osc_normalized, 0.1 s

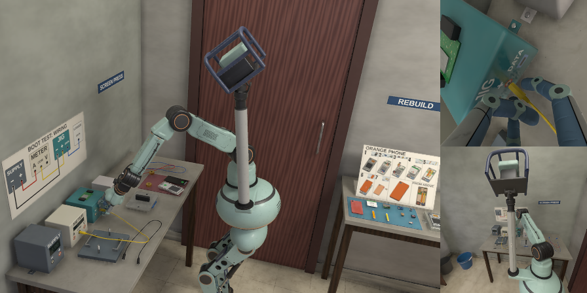R 565 314 848, 58 0 -81, -81 0 -58, 30, tips 0 26 108, 19 11 146, -19 11 146. Base. Camera -265 1780 2006, 17 -88 -43, -97 -23 8

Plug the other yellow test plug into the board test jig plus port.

[-0.001, -0.003, 0.000, -0.002, -0.006, 0.000, 0.59, 0.000, 0.000, 0.000, 0.000, 0.000, 0.000, 0.000, 0.000, 0.000, 0.000, 0.000, 0.000]
